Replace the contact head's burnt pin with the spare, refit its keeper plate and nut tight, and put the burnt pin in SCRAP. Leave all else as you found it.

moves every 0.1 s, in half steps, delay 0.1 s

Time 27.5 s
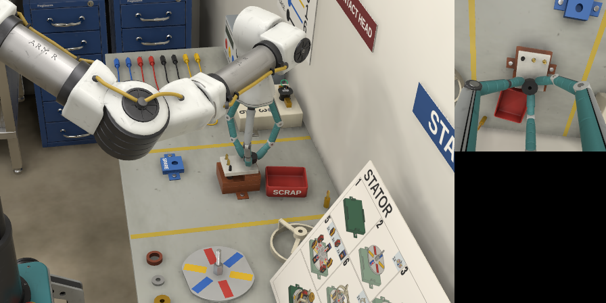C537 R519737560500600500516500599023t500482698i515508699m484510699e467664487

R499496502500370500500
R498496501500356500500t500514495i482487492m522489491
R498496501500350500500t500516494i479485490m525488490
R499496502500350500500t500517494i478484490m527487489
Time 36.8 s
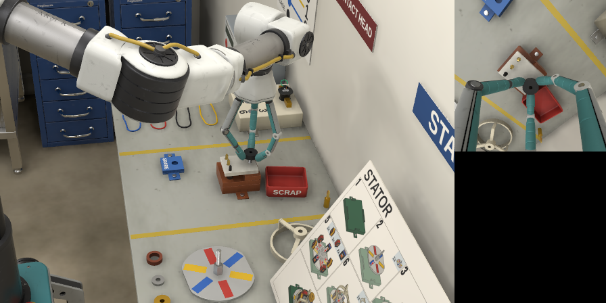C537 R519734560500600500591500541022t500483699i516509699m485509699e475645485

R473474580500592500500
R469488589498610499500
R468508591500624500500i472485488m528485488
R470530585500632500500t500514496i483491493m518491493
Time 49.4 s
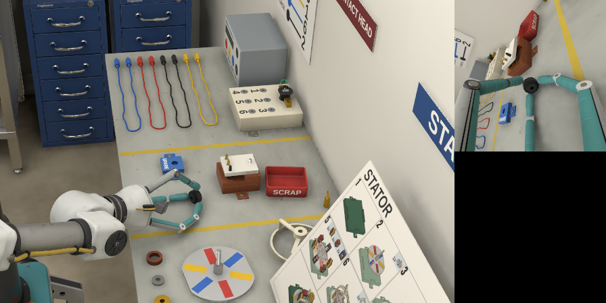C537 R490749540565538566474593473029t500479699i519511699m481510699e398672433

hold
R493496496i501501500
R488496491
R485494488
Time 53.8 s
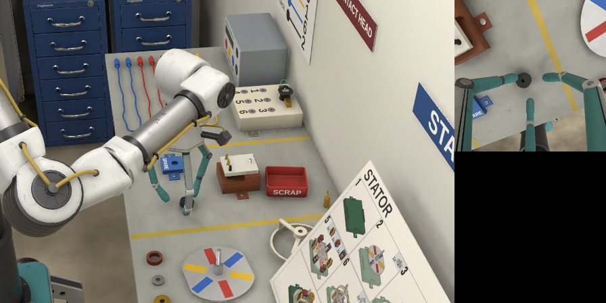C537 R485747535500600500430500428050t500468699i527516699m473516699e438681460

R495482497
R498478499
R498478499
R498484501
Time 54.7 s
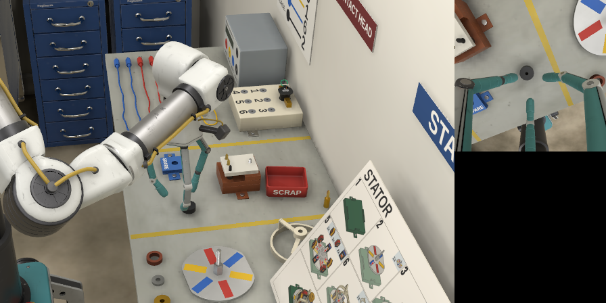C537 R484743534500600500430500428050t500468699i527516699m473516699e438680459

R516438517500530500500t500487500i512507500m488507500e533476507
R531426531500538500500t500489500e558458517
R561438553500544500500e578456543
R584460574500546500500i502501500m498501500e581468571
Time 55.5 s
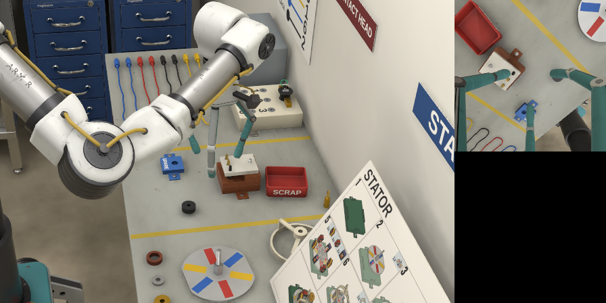C537 R503730550499600500407499464079t500454699i540523699m460523699e457673476

R551534549499524498500
R526546525
R508546508501506498500
R500540500t500503500i498499500m502499500
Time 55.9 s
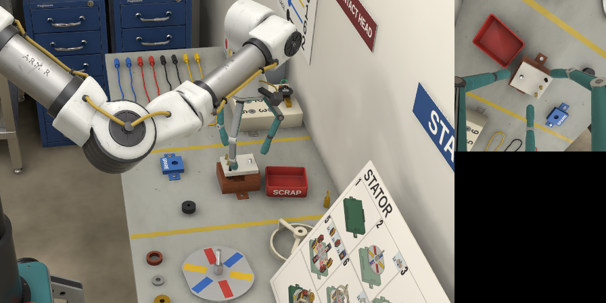C537 R514734559499600499402499479079t500454699i540523699m460523699e462674489

R498524501t500505500i496498500m504498500
R498512501t500505500i496498500
Rt500505500i496498500m504498500
Rt500505500i496497500m504497500
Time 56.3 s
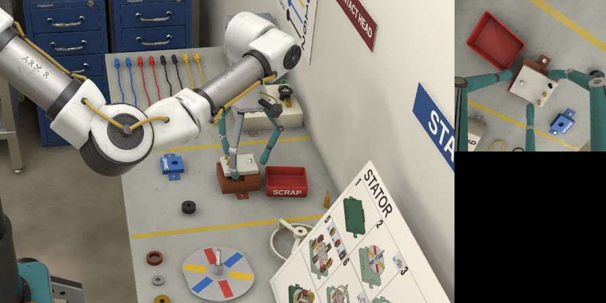C537 R515740559500600500402500480071t500458699i537521700m463521699e461675489

Rt500505500i496497500m504497500
Rt500505500i496497500m504497500
Rt500505500i499500500m501500500
Rt500505500i500501500m500501500
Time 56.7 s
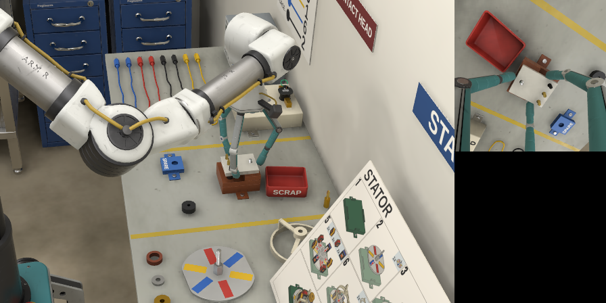C537 R515741559500600500402500480061t500464699i533518700m467518700e461676489

R498492501t500503499i494497499m506497499
R498482501t500506498i487493497m513493497
R498470501t500510498i481489496m519489496
R498460501t500511498i482491496m518491496
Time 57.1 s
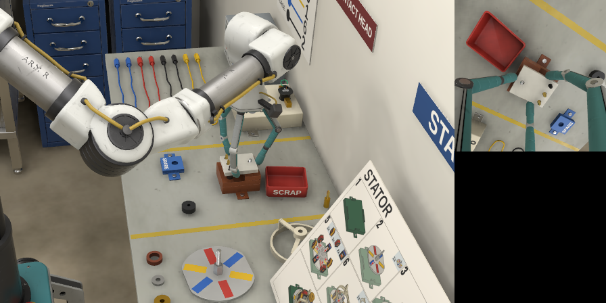C537 R515740559500600500402500480058t500467699i532518699m467518699e461675489

R494454509
R488448524i483493496
R476454552e521482524
R461468587e525482548
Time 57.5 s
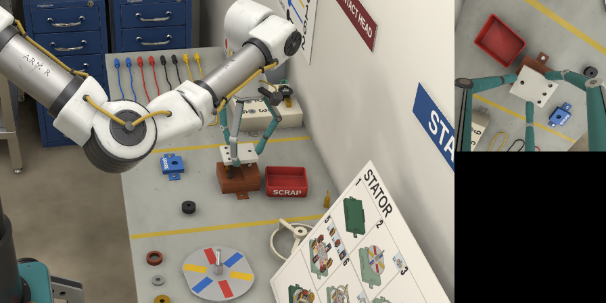C537 R514733561500600500402500480056t500468699i532517699m468517699e463673489

R450488611e527482563
R448510619e518492573
R455542602
R466578574i482493496m518493496
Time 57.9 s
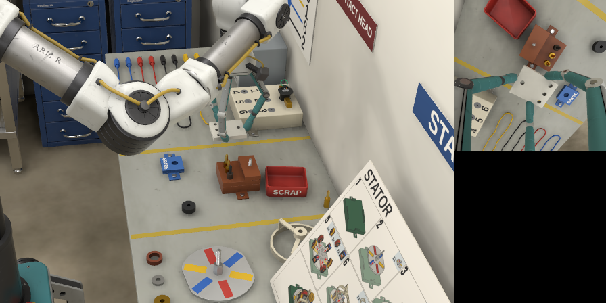C537 R509730575500600500402500480056t500468699i532517699m468517699e467670499

R478596544
R489590520
R494566507
R496542501
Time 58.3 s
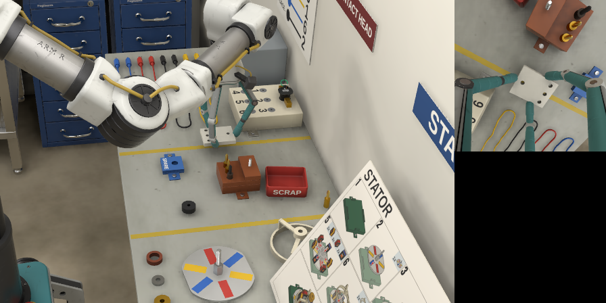C537 R504744587499600499402499480056t500468699i532518699m468517699e465675507

R498522501t500505499i491496498m509497498
R498512501t500499500i500500501m500500501
Ri501500500m499500500
Rt500498500i501501500m499500500
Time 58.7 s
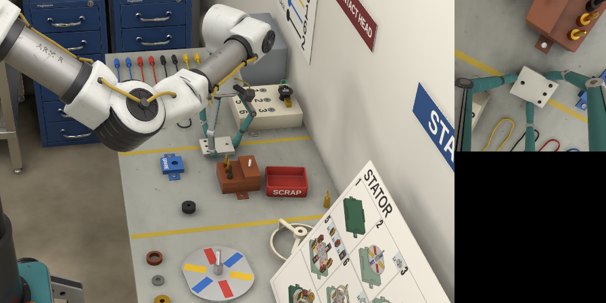C537 R504750587500600500402500480058t500468699i533518699m467518699e463677508

Rt500498500i501501500m499501500
Rt500497500i502501500m498501500
Rt500491501i507505500m493505500
Rt500491501i508505500
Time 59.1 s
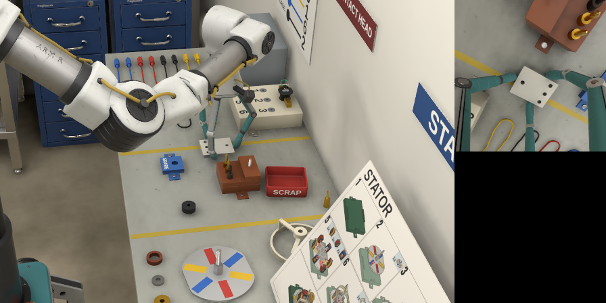C537 R503751587500600500402500480062t500465699i534519700m465519700e463677508

Ri504503500m496503500
R498494501t500504500i496498500m504498500
R498482501t500511500i490495500m509495500
R498462499500498500500t500512500i489494500m511494500
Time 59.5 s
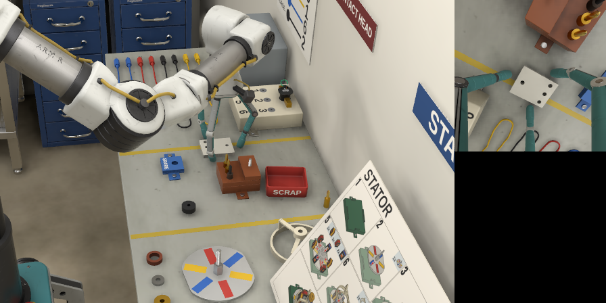C537 R503751587500600500402500480076t500458700i540523700m460522700e463677508

R500434494500490500500t500513500i489494500m511494500
R502410484501482498500t500513500i489494500m511494500
R506406460501472498500t500513500i489494500m511494500
R509418432500466500500t500506500i489494500m511494500e512468437
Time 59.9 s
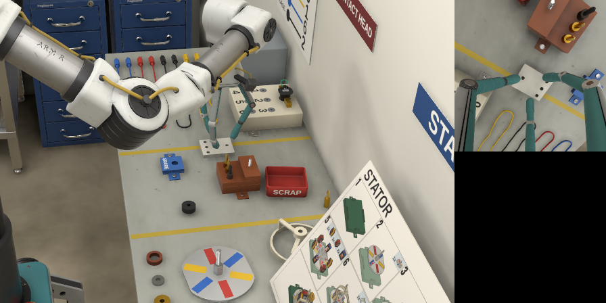C537 R504742586500600500403500476042t500475700i525515700m474515700e466674505

R514446405499460502500t500503499i498498499m503499499
R519474387499458502500t500507498i493496498m507496498
R518492383500458500500t500501500i500499500m500499500
R519500389500460500500t500503499i494496499m506496499
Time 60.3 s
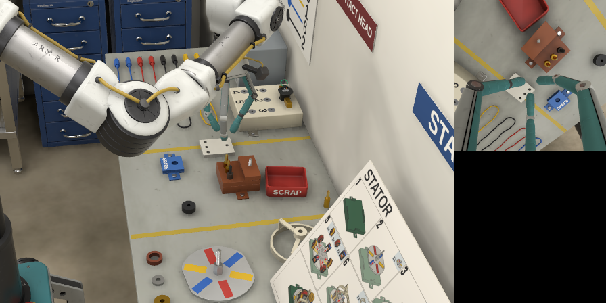C537 R506731572500600500411500455023t500484699i516509699m484510699e466669492

R512508412498466499500t500497501i500500501m500500501
R509514440498472499500
R504512470498482499500
hold
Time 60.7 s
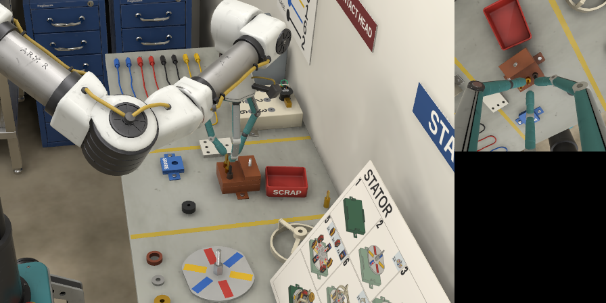C537 R509732555500600500422500437018t500484699i514508699m486508699e464666479

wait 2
R498498501500500500500
hold
R498504501
R498518501
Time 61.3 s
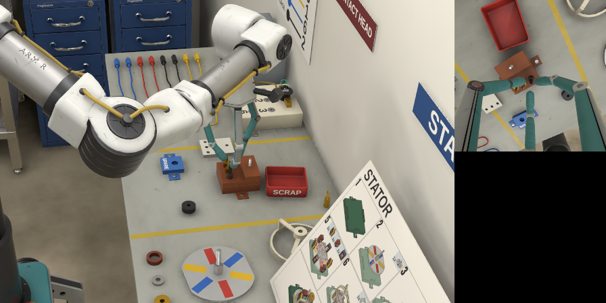C537 R509733554500600500425500434019t500484700i514508699m486508699e463665478

R498528501
R496530501
R496522501
R498512501
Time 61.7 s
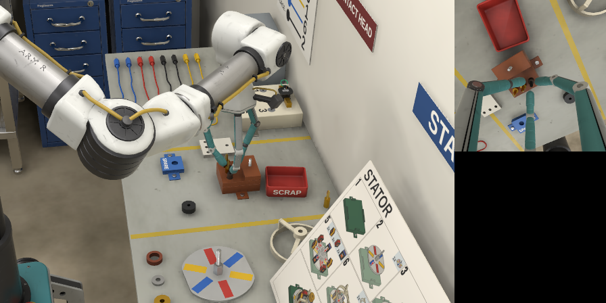C537 R509738554500600500425500434019t500484700i514508699m486508699e462667478

hold
hold
Rt500505500i496498500m504498500
hold
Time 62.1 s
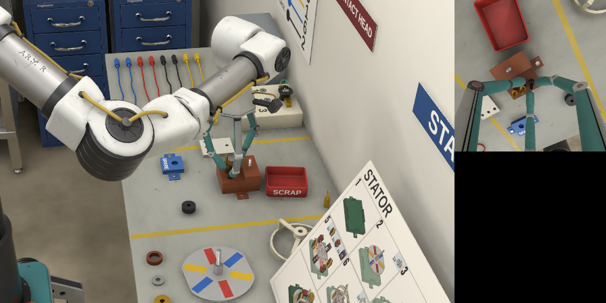C537 R509739554500600500425500434019t500484700i514508699m486508699e462667478

Rt500505500i496498500m504498500
Rt500505500i496498500m504498500
Rt500505500i496498500m504498500
Rt500505500i496498500m504498500
